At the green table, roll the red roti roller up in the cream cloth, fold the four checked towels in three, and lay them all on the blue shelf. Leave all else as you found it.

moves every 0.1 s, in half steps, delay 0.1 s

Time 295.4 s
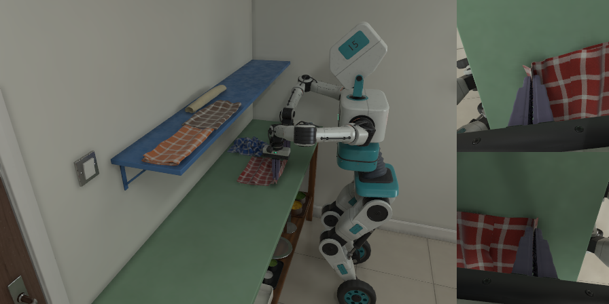C526 R573738715500600500593500463003e607649778 L551738659500600501407499536003e571647589

R467466510499500497500 L467468510498500499500e495484517
R465474511 L463474510497502497500e491486527
R460482511498500495500 L460480513498500495500e489494530
R460492511498500495500 L460490513498500495500e489500532
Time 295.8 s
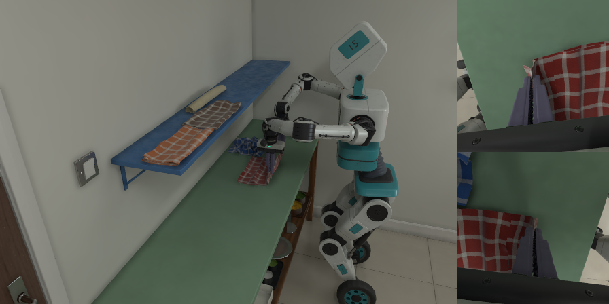C526 R566731717501600500593499463003e607647778 L544730661501600500407501537003e570644593

R459498511498500495500 L458498513498500495500
R458500513497500492500 L456502512496500494500
R457502510498500490500 L456504512497500492500
R458506513497500492500e484510471 L459506511497500492500
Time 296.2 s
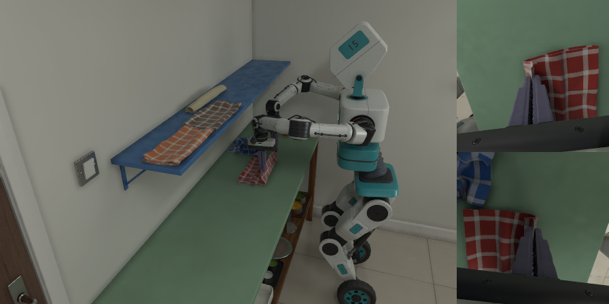C526 R557729720507600497593493464003e604650774 L535729664506600498407506536003e567646601

R460508513497500492500 L460506511497500492500
R460514511497500492500 L460512511495500491500
R463522510498500490500 L462522512496500490500
R465528511498500490500 L465530511497500492500
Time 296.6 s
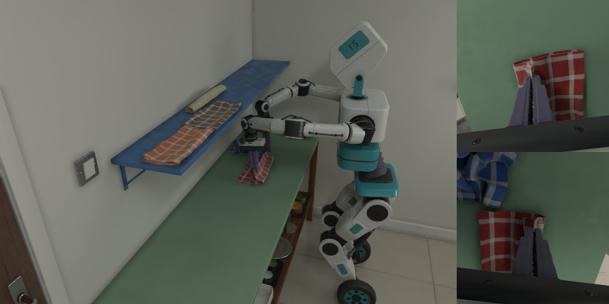C526 R548731723514599495592485464003e600654767 L526731666513599495408514536003e564650613

R470532509497500492500 L470532509497500492500
R477532508496500494500 L475532507497500492500
R480530507498500495500 L481530505496500494500
R485524505500500496500 L486524503497500497500
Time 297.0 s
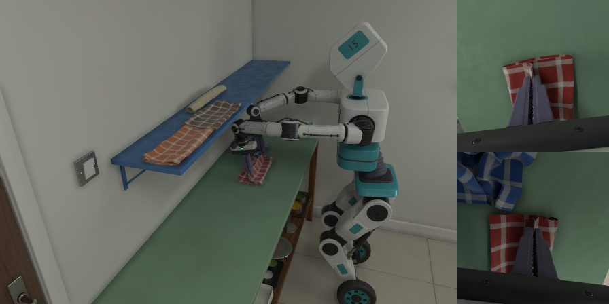C526 R541738725521597492591477465003e596661757 L520737669521597493409522536003e563659627

R491518501500500496500 L490518502
R496510500 L495510502498500499500
hold
hold
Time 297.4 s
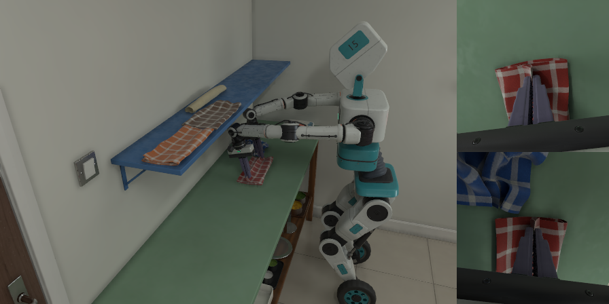C526 R539742725525596491590474465003e595666749 L518741669523597491410525535003e564664634

R499500502
hold
hold
hold
hold
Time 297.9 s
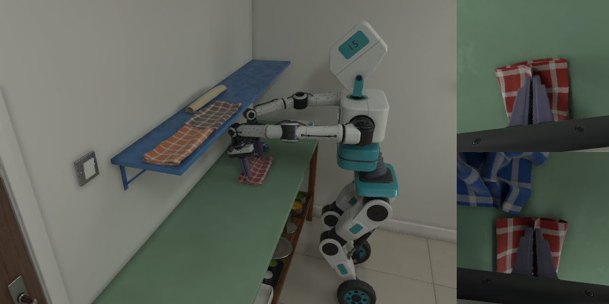C526 R539742726524597491590474465003e595666750 L518741669523597491410525535003e564664635

hold
R497500501500500504500 L496500500501500503500
R497500501501500507500 L492500503502498505500
R497500501501500507500 L492500503504498506500
R497500501502502505520 L492500503502500505520
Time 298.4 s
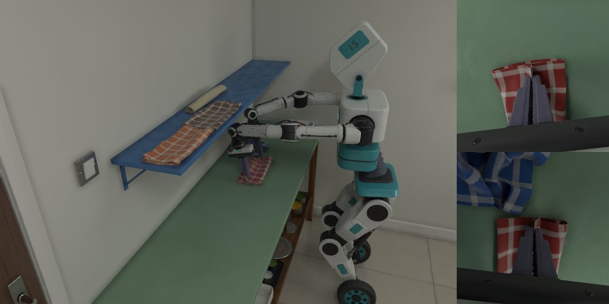C526 R539742726521597492591477465003e595665753 L517741670521597492409522535003e564663634

R496500500502500505500 L493500501502500505500
R492500503500500504540 L492500503502500505540
R488500503500500504540 L488498503501500503540
R484500506502500505540 L483498508501500503532
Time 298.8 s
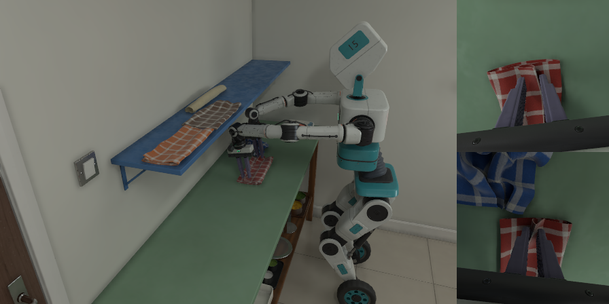C526 R537742726517598493591481464024e596664755 L515741670517598494408518535035e563662631

R482496507503500503521 L483498510502500505500
R482490507503500503500 L482492506502500505500
R486482503502500505500 L485482505502500505500
R493472501502500510500 L492472503503500508500e497470477
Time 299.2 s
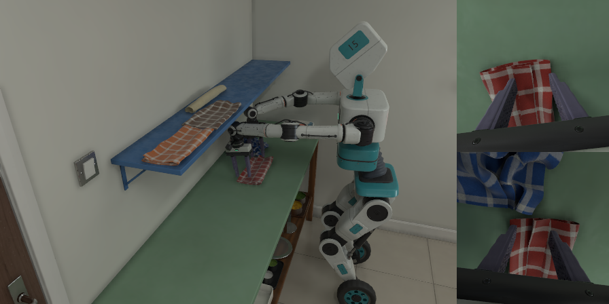C526 R534740728514599495592485464056e595664753 L511740672515599495408515535056e564663635

R503470499502500510500e506464533 L503468499502500510500
R514470493503500508481 L515472495503500508481
R521478485503500508500 L526480494503500508500
R527488481503500508500 L535486493503500508500
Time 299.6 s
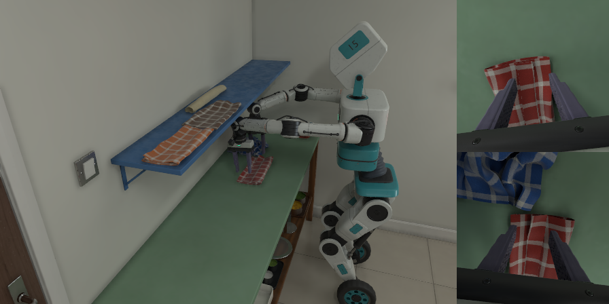C526 R535734726507600497593492464056e597657759 L512734671508600497407508536056e563655627

R536496476503500508500 L545494491505500509500
R540500471502500510500 L554502490505500509500
R543506470502500510500 L557508489503500508500
R541508474503500508500 L553512488503500508500e513482449
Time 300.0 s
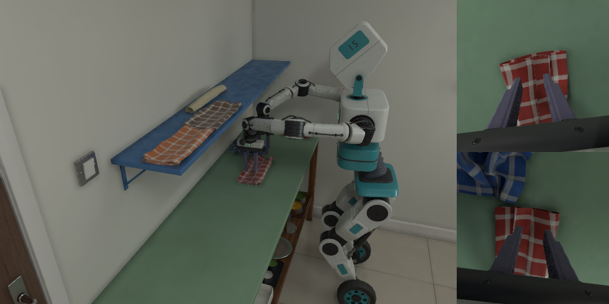C526 R543733721500600500593500463037e600652766 L523733669500600500407500536037e564649611

R536514481503500508500 L542516487503500508500
R530518486501500507500 L533518490503502508500
R524520490501500507500e504492506 L525520493502502505500
R516516494 L518518494503500503500
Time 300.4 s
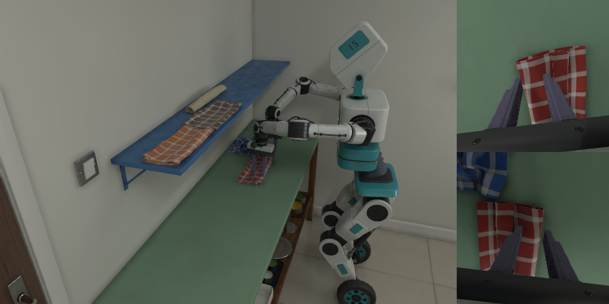C526 R550737717494600502593507463037e602650770 L531737667493600503407493536037e567647601

R508510497
R503504499500500500500 L503504499
hold
hold
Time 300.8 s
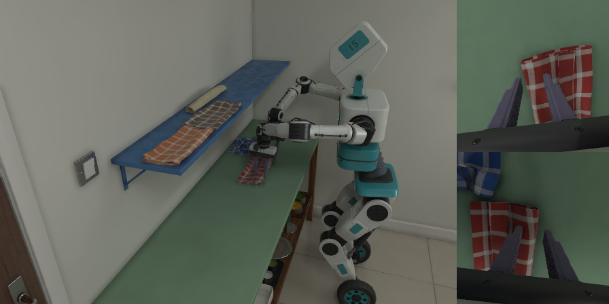C526 R552739716492600503593509463037e602649770 L533738666492600504407491536037e567647599

R499510502 L501510498
R498520504501498498500 L501518498
R498524504 L501524498
R499524502 L501524498
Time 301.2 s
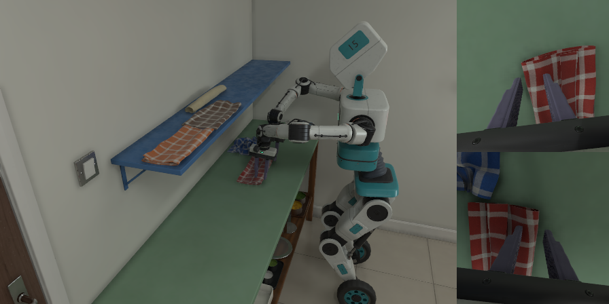C526 R552741717493600503593508464037e602651770 L533741666493600503407492536037e567649599

R499522502 L501522498
R499518502 L501518498
R497512501 L503512499
R498510499 L503508499
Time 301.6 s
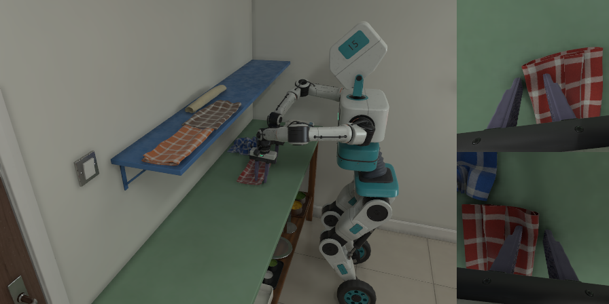C526 R551746717493600503593508464037e601653770 L533746666493600503407492536037e567651599

R500506500 L500506500
R500504500499500502495 L500504500499500502495
R497504501501500503500 L497504501
R495504502501500503490 L496504500499500502490
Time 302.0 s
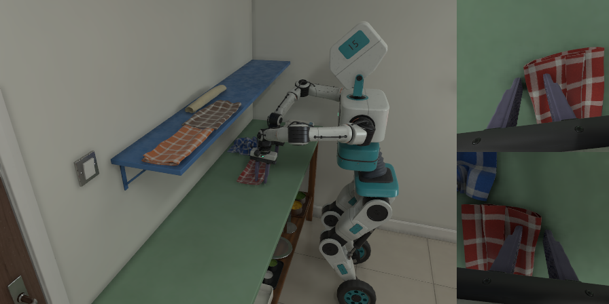C526 R551746717492600503593509464037e601654770 L533746666491600503407491536037e567651599

R495504502501500503500 L493504501501500503500e500492504
R492504503502500505488 L495504502503500503494e501492503
R494504504502500505500 L492504503502500505500e501498498
R492506503501500503492 L493504501500500504494e500506496
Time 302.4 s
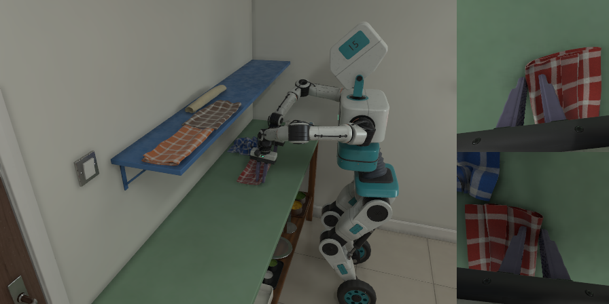C526 R550746717489599504593512464023e601654770 L533746666489599504407489536022e567650600

R492506503501500503500 L491504501500500504500e500500500
R494510504503500503494 L490506502503500503494e501500498
R494506504502500505500 L490504502503500503500
R493504506502500505494 L490506502502500505494
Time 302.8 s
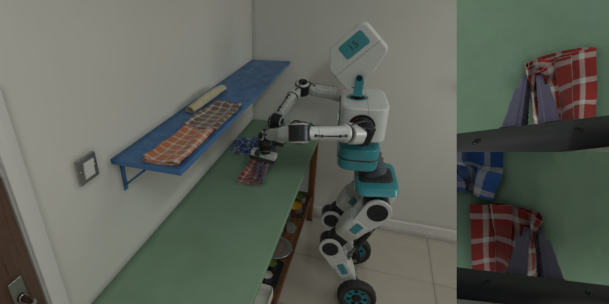C526 R549746718486599506592515464012e601653769 L531746666486599505408485536013e567650599

R493504506501500503494 L492506503502500505494
R495504507501500503500 L492512499500500504500
R494504508503500503500 L494508498
R493504506 L492508499
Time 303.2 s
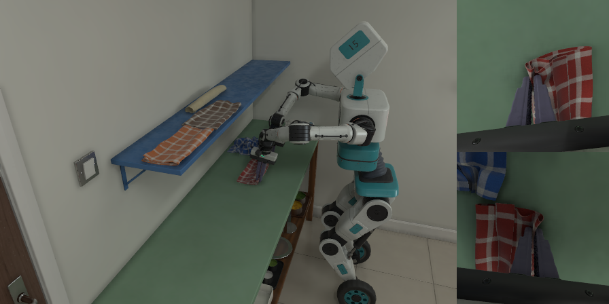C526 R548746718483598506592518465005e602653770 L531745667483598507409482536006e567650598

R496504505502500501490 L492508499499498502490
hold
hold
R498504506
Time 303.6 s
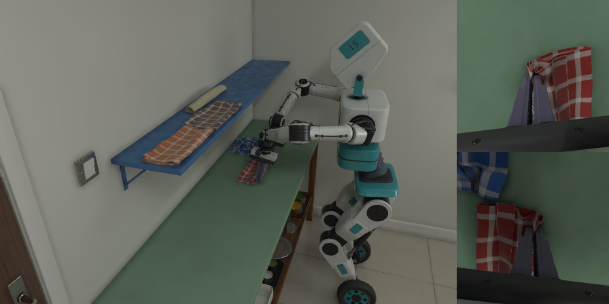C526 R548746718482598507592519465004e601653770 L530745667483598507408481536004e567650598

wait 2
R498486504503502503500 L494492498500500504500
R498468504503502508500e506472502 L494472500502500510500
R497452503505500513500e508460501 L491454501505500513500
R497442503508500517500e512454503 L490442502506500518500
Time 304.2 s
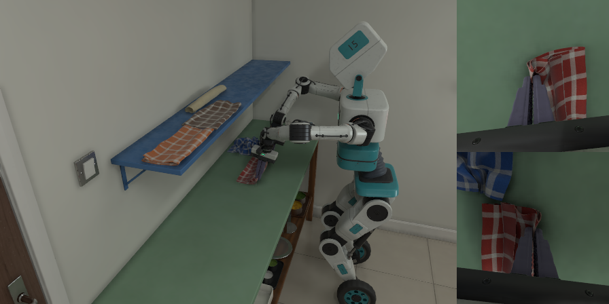C526 R547741718478597508591523465004e602650770 L529741668478597509409477535004e568648597

R496434505508500521500e513452501 L490434502508500523500
R497432503510500524500 L492432503509500525500
R501432503510500524500 L497432503510500524500
R506434502510500522500 L501434503507498520500
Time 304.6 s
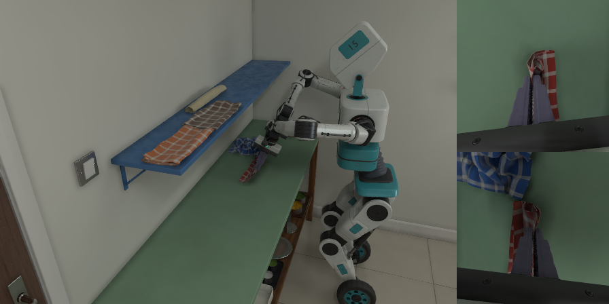C526 R547727719462592514585540467004e605640771 L528727668462591515415460533004e572642590

R514436502507500518500 L510436502506498518500
R523438503506500516500e522456500 L519438501506500518500e522474479
R526440505505502513500e525454502 L524438504505500515500
R528438505506502511500 L528438505503500512500
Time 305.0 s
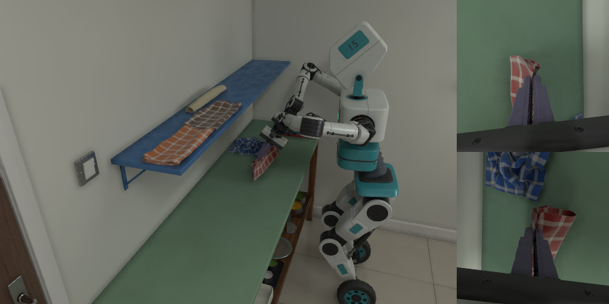C526 R550713719450584519579553470004e609630771 L531713669450584520421446530004e576637585

R527440507505500509500 L526440505503500508500
R525440508504500506500 L524440506502500505500
R524438510502500505500 L525440508502500505500
R526438511503500503500 L525440508500500504500
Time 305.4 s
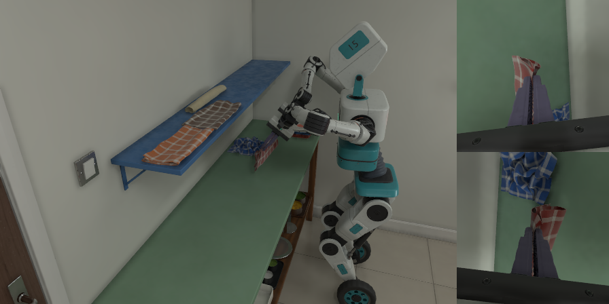C526 R556699720445581521575559471004e615622773 L536699670445581522425441529004e580632582

R524440510503500503500 L523438508500500504500e518466503
R521440511503502503500 L522438509500500504500
R519438512e535470509 L518438510500500504500
R515436511503500503500 L515438511500500504500
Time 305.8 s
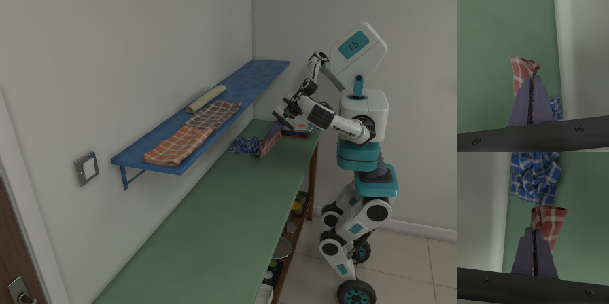C526 R561686723443579522574562472004e623616776 L542686672443579523427438529004e584626582

R511436511502500505500 L511436511502500505500
R510438513502502505500 L507436509502500505500
R508434512502500505500 L506436511502500505500
R506434511504500506500 L506434511502498505500e516472509
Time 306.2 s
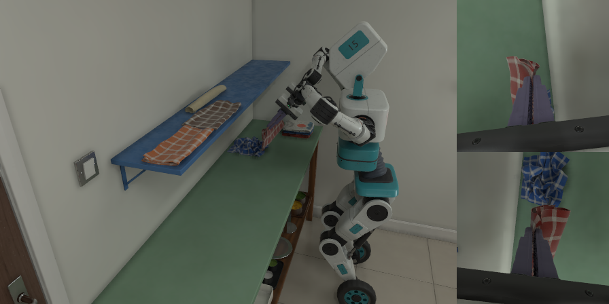C526 R564672725440577523571564472004e630611779 L544672675440576524429435528004e587621583

R506434511502502505500 L506434511502498505500e518470510
R506434511502502505500 L505432509501500507500e516474509
R504432510504500506500 L505432509501500507500e516478509
R504432510503500508500 L505434509502500505500e515478511
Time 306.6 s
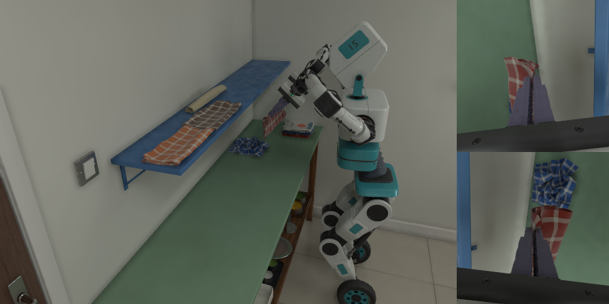C526 R565657727437574525569568473004e636608780 L546657677437573525432432527004e590615585

R504432510503500508500 L503434508501500507500
R503434508504500506500 L501432507503500508500
R501434507504500506500e523484492 L502434505503500508500
R500434504503500508500e524482490 L500432504503500508500
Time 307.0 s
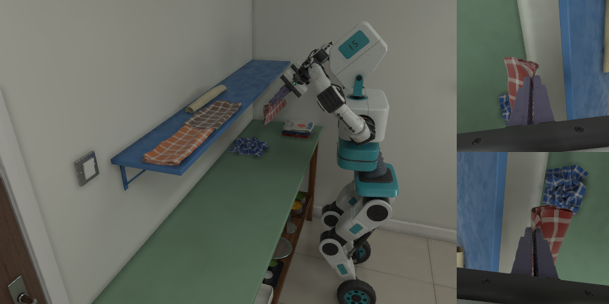C526 R566642729434570526566571475004e640605780 L546642679434570526435429525004e593611587

R500432504503502508500 L498432504503500508500
R497434503503502508500 L497434503503498508500
R490436502502500510500 L491436501502498510500e515482511
R488434503504500510500 L486434503502500510500e515484511
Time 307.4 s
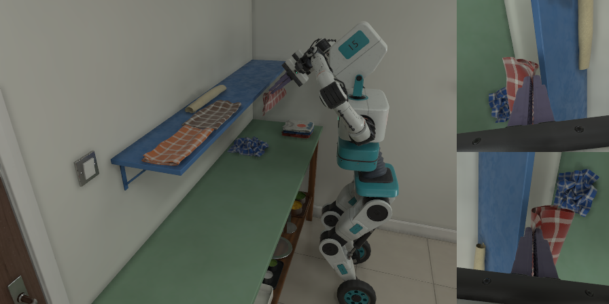C526 R565628730430566527562575476004e644601777 L546628679430566527438425523004e596607589

R483434504504500510500 L481434503504500510500e511486511
R477434503504500510500 L477436503504500510500
R476440505504500510500 L475440502504500510500
R479450504504500510500 L478450501502500510500
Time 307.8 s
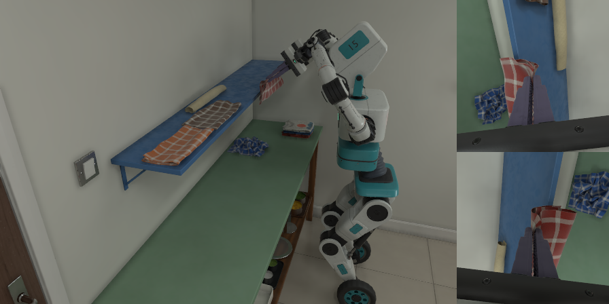C526 R561613730426560529556580478004e645599773 L542613680426561529444420522004e598604592

R482460501503500508500 L482460501502500510500
R487472501502500505500e505492489 L487470499
R493484501 L494484500
hold
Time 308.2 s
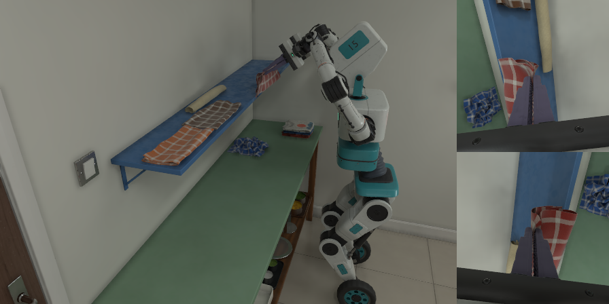C526 R558606731423557530553583480004e645597770 L538606680423557530447418521004e598603594

hold
hold
hold
hold
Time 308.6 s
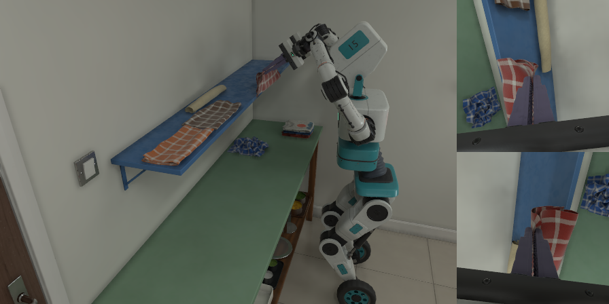C526 R558605731423556530553583480004e645597770 L538605681423556530447417521004e598603595

hold
hold
hold
hold
